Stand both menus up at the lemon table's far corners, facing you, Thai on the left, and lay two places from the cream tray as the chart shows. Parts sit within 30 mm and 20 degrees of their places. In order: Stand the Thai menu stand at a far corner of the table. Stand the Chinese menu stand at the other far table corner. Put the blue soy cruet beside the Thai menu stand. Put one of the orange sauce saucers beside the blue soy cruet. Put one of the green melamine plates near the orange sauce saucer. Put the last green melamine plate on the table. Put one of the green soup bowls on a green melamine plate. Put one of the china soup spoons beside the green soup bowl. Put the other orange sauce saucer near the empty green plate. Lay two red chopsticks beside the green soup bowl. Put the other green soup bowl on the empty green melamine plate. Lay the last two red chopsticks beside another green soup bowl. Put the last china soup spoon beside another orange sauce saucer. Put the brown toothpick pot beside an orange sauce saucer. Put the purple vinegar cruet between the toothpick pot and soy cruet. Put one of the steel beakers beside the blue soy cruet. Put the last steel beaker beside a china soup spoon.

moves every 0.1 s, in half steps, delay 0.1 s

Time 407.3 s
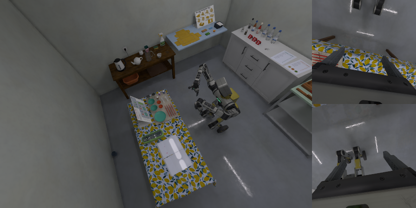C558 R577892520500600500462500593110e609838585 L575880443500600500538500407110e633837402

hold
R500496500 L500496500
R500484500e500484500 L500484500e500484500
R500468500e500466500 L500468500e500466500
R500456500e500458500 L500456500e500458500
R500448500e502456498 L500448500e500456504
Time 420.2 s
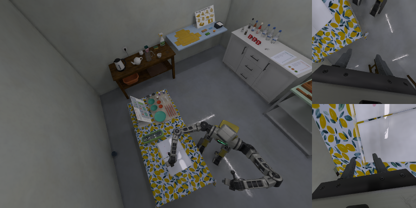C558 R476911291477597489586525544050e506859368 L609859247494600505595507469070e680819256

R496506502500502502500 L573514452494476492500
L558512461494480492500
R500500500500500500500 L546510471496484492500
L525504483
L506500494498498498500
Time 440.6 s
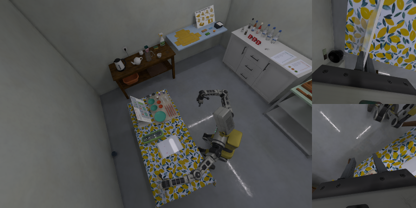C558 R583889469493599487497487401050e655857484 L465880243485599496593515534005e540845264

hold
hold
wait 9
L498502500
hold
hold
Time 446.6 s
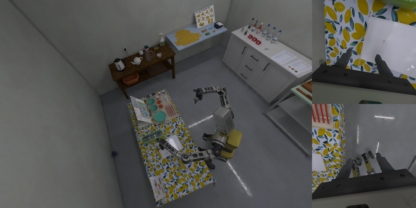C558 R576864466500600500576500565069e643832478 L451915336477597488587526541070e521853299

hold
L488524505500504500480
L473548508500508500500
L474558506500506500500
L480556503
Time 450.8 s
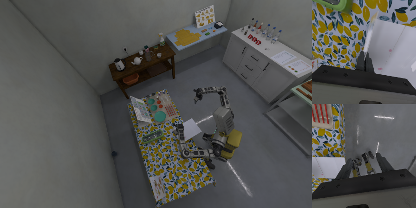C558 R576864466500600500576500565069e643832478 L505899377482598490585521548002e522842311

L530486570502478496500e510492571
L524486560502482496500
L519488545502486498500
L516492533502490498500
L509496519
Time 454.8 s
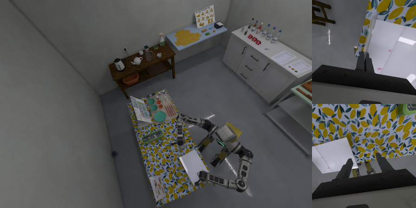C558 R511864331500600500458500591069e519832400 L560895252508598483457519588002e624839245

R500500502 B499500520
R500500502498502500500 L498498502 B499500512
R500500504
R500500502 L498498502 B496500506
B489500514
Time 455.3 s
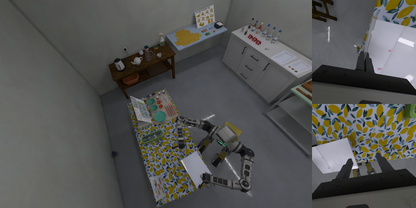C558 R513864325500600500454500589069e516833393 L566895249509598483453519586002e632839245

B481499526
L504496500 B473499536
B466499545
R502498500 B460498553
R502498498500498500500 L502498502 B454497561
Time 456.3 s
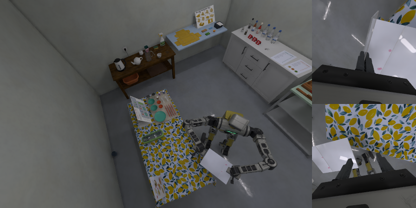C558 R558864316500600500422500562069e532833381 L636895267515598488423519560002e694840285

B443496576
B445496573
B448496569
B452497564
B457498558
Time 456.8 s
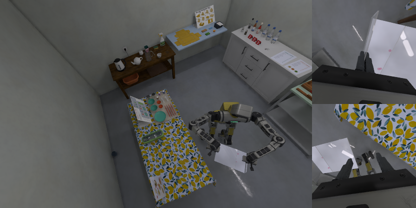C558 R589864321500600500408500538069e547833376 L679895296517598493409519536002e730839331

L498500500 B463498550
B470498540
L496500498 B477499531
R498502500 L496498498 B485500521
B492500511
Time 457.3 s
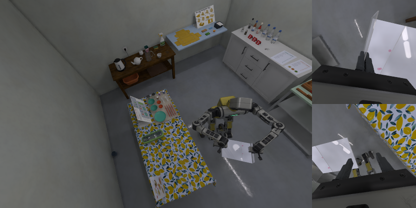C558 R607864329500600500402500522069e557833375 L699895319519598496404519520002e745840366

R496500500500502500500 B497500503
L496498500 B495500502
R500500500 L498498500 B490500504
B484500507
B479500509
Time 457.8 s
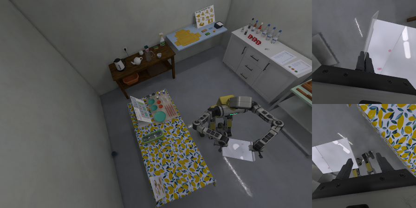C558 R607864331500600500402500521069e557833377 L700895323519598496404519519002e745839370

B474500511
B469500514
B464500516
B460499518
B456499519
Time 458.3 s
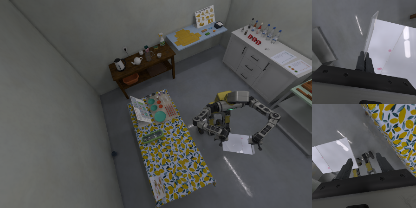C558 R611864345500600500401500516069e558833387 L704895341519598497403519514002e746839389

B452499521
B448499523
B445499525
B442499526
B439498527
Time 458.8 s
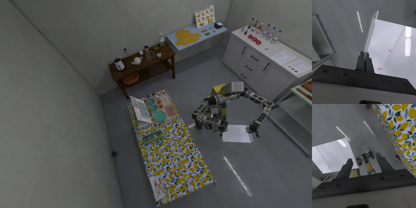C558 R616864372500600500400500507069e559833410 L708895377519598499402519504002e746839432

L500498502 B436498528
B434498529
B432498530
B430498531
R500500500 B429498532
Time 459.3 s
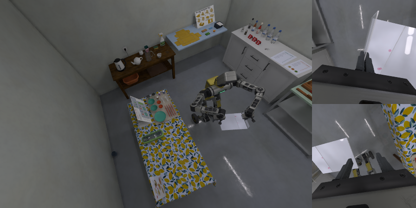C558 R618864400500600500400500496069e558833430 L709895415519598501402519494002e742840468

B428498532
B427498532
B427498532
B428498532
B429498532
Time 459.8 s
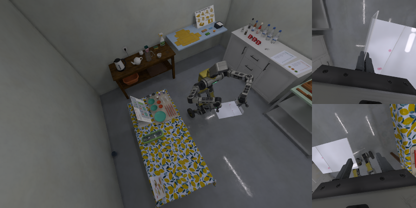C558 R616864435500600500401500484069e553833457 L705895461519598503403519482002e731840518

R500500500 B429498531
B430498531
B432498530
B434498529
B437498528
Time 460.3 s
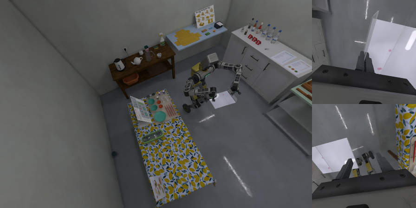C558 R611864468500600500404500472069e545833482 L696895505518598506406519471002e715840564

B439499527
B442499526
B445499524
B449499523
B453499521
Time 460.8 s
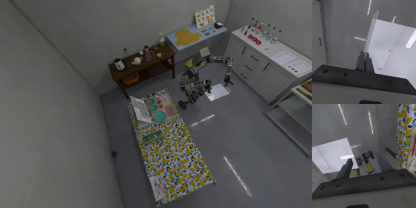C558 R603864495500600500407500463069e536833503 L684895540518598507410519461002e696840602

B457499519
B461499517
R498500500 L498498498 B466500515
B471500513
B475500511
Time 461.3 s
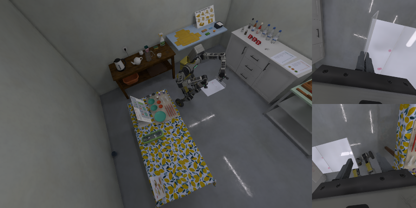C558 R596864513500600500410500456069e529833517 L674895563517598509413519455002e681839627

B480500509
B485500507
B490500504
B495500502
B496500504
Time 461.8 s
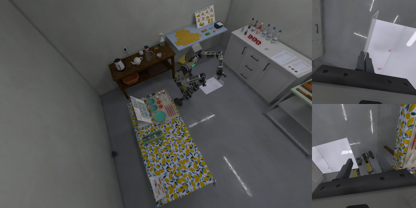C558 R593864520500600500411500454069e525833523 L669895572517598509414519453002e674839638

B491500512
L498498500498500502500 B482499523
R500498502 L498496502 B472499533
R500498502 B463499543
L500496504 B456498552
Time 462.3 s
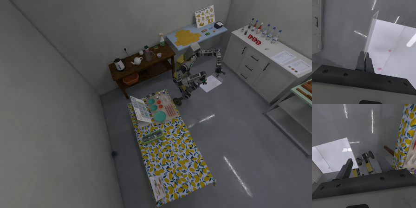C558 R596864528500600500415500447069e527833525 L668895587516598510418519446002e668839650

B450497559
B445497565
R500500500 B441496571
R500500502500498500500 B439496575
L498498500 B437495576
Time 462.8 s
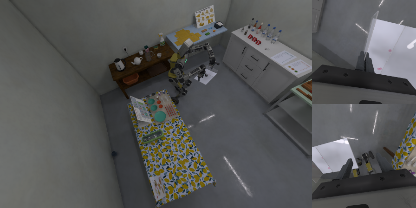C558 R599864558500600500431500427069e533833537 L654895633513598514434519427002e640839692

B436495576
B437495576
B439496574
B443497570
B447497564
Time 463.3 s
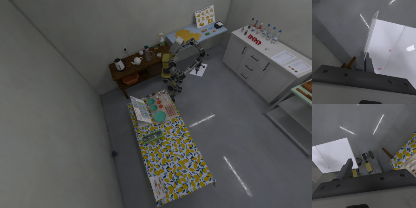C558 R593864592500600500456500410069e536833553 L624895679509598517458519411002e593839732

B453497557
B459498549
R502500498 B467499540
L502500498 B475499531
R500500498 L502500496 B483500520
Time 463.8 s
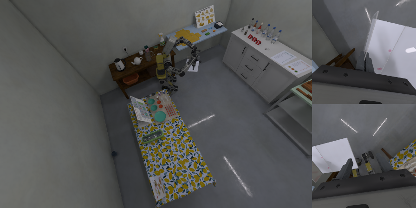C558 R583864613500600500474500403069e535833564 L597895704505598518476519405002e554839752

B492500509
R500500498500502500500 L500498496
R502502498
hold
hold
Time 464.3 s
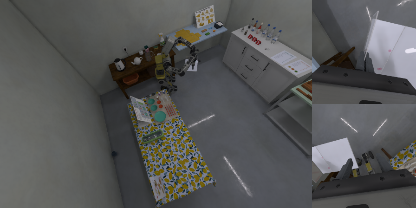C558 R582864614500600500476500403069e534833566 L593895706505598519478519404002e547839753

hold
hold
B499500502
B491500510
B479500524
R496496502 L496496502 B466499539
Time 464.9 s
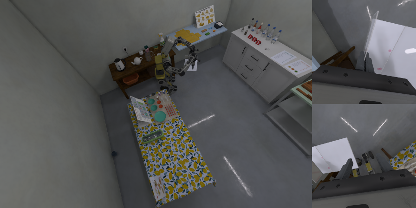C558 R581864617499600500478500403069e534833567 L590895709504598519480519404002e544839754

B455498552
R498498502 B447497561
R498500502 L496496500 B442496567
B440496570
B442496569
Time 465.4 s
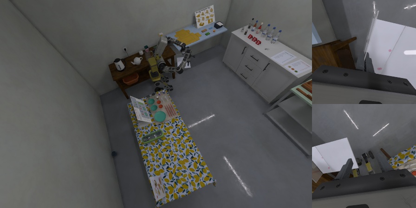C558 R560864640500600500503500400069e528833580 L546895731500598519505519402002e489839764

B446497564
B453497556
R502500498 B462498545
B473499531
L504500498 B486500516
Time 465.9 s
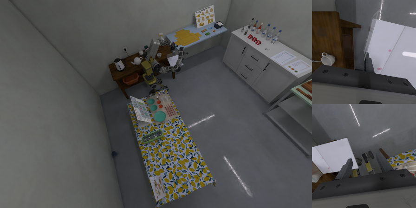C558 R542864653500600500521500402069e522833587 L511895740496598519523519405002e451839762

R502502498 L504500496 B497500503
B501500494
B501500488
B500500482
L500498500 B500500475
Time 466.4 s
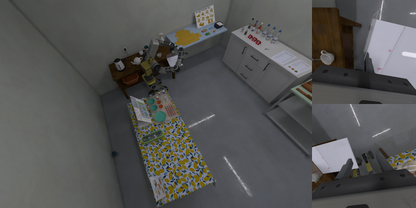C558 R541864650500600500520500402069e520833586 L511895738496598519522519404002e448839760

R500500498 L502498498 B499500469
B499500464
B499500459
B500500453
B500500448
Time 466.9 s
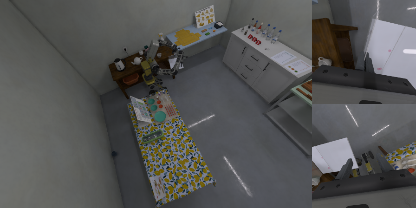C558 R539864633500600500507500400069e510833574 L522895724499598519509519402002e461839755

R500500498 L500498498 B500500443
L500498498 B500500439
B500500435
B500500431
L500498498 B500500427
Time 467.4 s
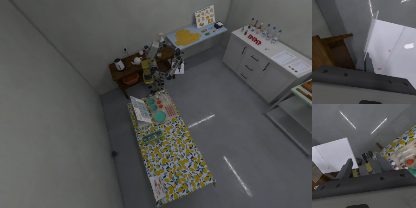C558 R531864605500600500483500401069e490833554 L535895697503598519486519403002e483839742

B500500424
B500500422
B500500421
R498500500 B500500419
B500500418
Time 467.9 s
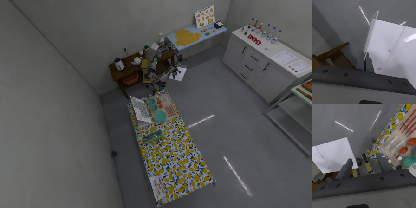C558 R511864573500600500455500411069e457833537 L543895660508598517457519412002e505839719

B500500417
B500500417
B500500417
B500500418
B500500420
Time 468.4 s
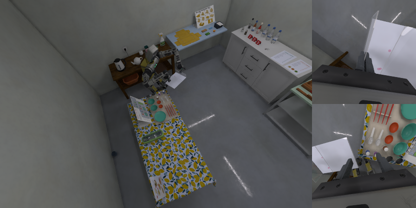C558 R480864547500600500429500430069e418833530 L538895619513598514432519430002e521839687

B500500422
B500500424
B500500426
B500500429
B500500433
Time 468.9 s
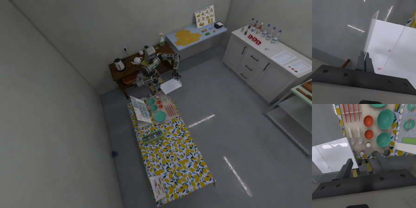C558 R445864533500600500411500454069e381833535 L522895585517598509414519453002e526839654

B500500437
B500500441
B500500445
B500500451
L500498502 B500500456
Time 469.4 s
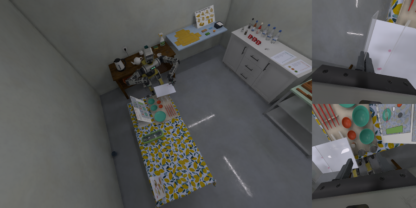C558 R414864530500600500403500477069e349833550 L501895561519598505405519476002e522839624

R502500500 B500500461
B500500467
L500498500 B500500473
B500500479
R502498500 B500500485
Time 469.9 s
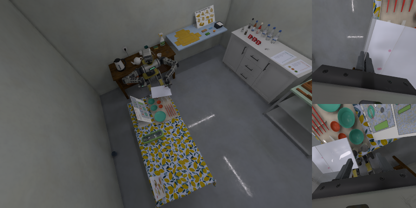C558 R400864530500600500401500489069e339833557 L490895552519598502403519487002e518839613

B500500491
hold
L500498502
hold
L500498500
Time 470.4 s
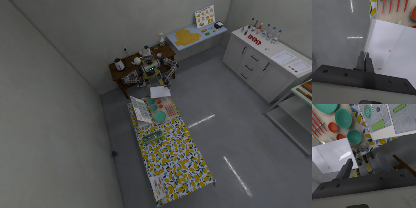C558 R398864531500600500400500491069e336833559 L488895551519598502402519489002e517839610

hold
hold
R491502485500516498490 L500498500
R480504469502532496500
R470506458502544492500
R469506452502552492500
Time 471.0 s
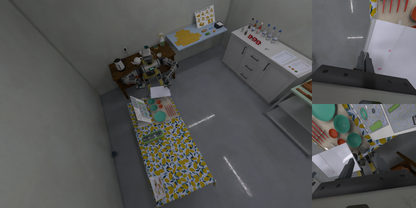C558 R395864526502600501400502507059e335834560 L489895550519598502402519489002e517839610

R467508448502556492500
R465508444500556492500
R465506444498556492500
R465506446496556492500
R465508446496556492500e492500506
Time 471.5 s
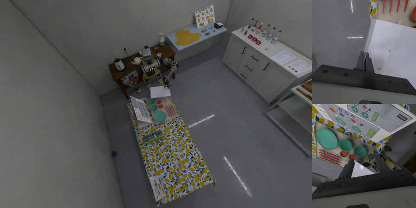C558 R385866510511599497422511562059e332837560 L489895550519598502402519489002e517839610

R465508444496556492500
R467504444494556492500
R465506444494556494500
R463506444494554494500
R463506446494554494500
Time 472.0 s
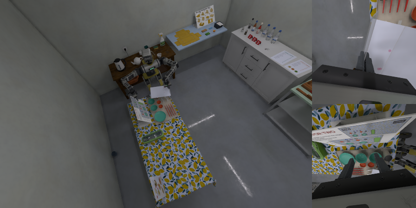C558 R376868496514598488461517591059e331838560 L489895550519598502402519489002e517839610

R465508450498556496500
R467508454502556494500
R470506460505554490500
R472506466509554489500
R475506474513552485500
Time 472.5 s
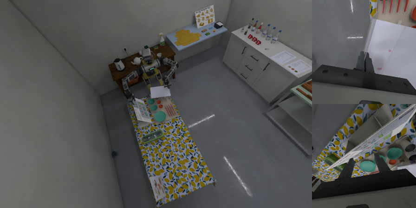C558 R366870483513598482514516598059e335838558 L489895550519598502402519489002e517839610

R481504481515550481500
R485504485515548477500
R487504487516546473500
R489504489514544469500
R490504491512544467500
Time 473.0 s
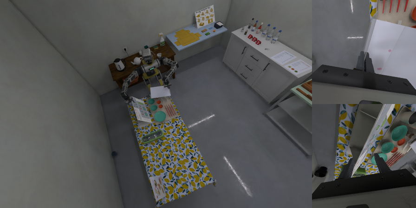C558 R361872478530595488562490578059e343840553 L489895550519598502402519489002e517839610

R491502489508544466500
R489500487506542466500
R489500487502542466500
R491500487498542466500
R491498487496536470500
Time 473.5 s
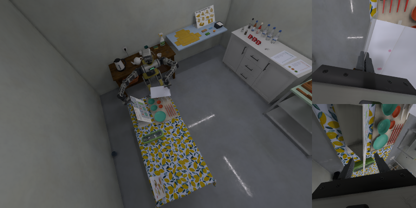C558 R359872474552581475580463547059e331846558 L489895550519598502402519489002e517839610

R491498489496532474500e450516529
R492500492495526480500
R492500494495520484500
hold
R498500498498502498500
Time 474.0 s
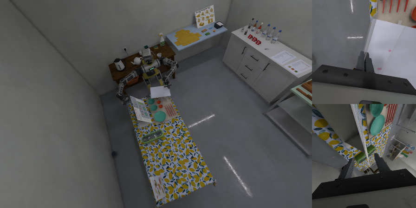C558 R357872472559570460581450531059e322849564 L489895551519598502402519489002e517840610

R502498500500500500500
hold
R500500500500500500500
R502504498
R518520495
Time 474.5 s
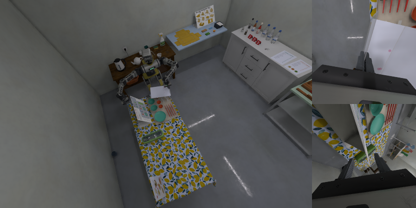C558 R357872472559570459581450531059e322850564 L489895550519598502402519489002e517839610

R535536492
R539542490
R537538490
R529532492
R522524493
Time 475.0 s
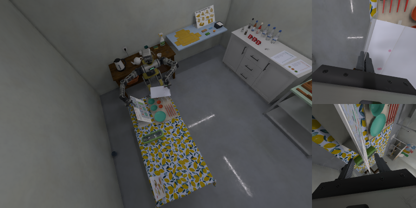C558 R366881469559570460581450531059e323852563 L489895550519598502402519489002e517839610

R512514497
hold
hold
hold
R500500500500500500460
R500498500500500500460
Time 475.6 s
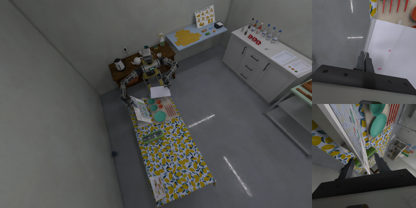C558 R368884469559570460581450531059e324853562 L489895550519598502402519489002e517839610

R500498500500500500460
R500500500500500500477
hold
hold
hold
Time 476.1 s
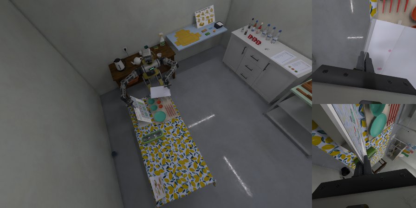C558 R368884469559570460581450531003e324853562 L489895550519598502402519489002e517839610

hold
R500498502
R500490502
R504482502
R514482505
R523488509
R525492512
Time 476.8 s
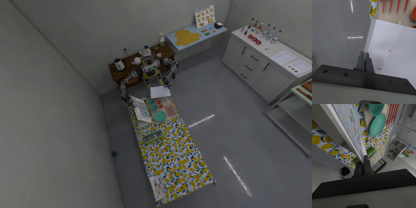C558 R369882469558571460581451531003e324852562 L489895550519598502402519489002e517839610

R525494512
R523498511
R521502509
R516506507
R512510507500498498500
